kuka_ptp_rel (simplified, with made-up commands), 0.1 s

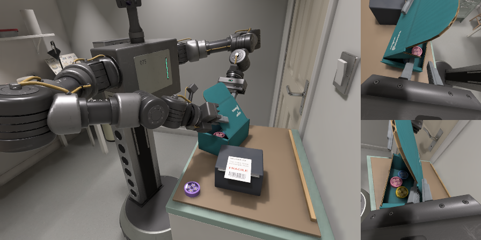R joints 98 51 -109 128 -12 -9 -133, 497 -83 130, 35 83 -43, 79 -1 62, 7. L joints 97 38 -90 124 -48 8 -88, 440 49 117, 0 -67 -74, -100 0 0, 33. Torso joints 695. Base. Camera 736 -605 431, -56 69 -45, 80 59 -8

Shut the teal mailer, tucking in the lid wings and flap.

R: PTP_REL {A1 -0.04, A2 -0.07, A3 0.00, A4 -0.09, A5 0.02, A6 0.02, A7 -0.01}
R: GRIP(6.0)
L: PTP_REL {A1 -0.02, A2 0.02, A3 -0.01, A4 -0.05, A5 0.01, A6 0.04, A7 -0.06}
